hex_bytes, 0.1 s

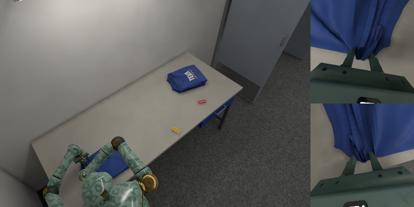R -458 1501 483, 9 99 7, 79 -12 61, 40. L -584 1501 664, 9 99 6, -79 11 -61, 41. Base. Camera 2342, -2 77 63, 100 3 0

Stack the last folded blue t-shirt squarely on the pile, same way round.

8047DD8068387FB7FC81B7FE8298007D17E480282C800800800
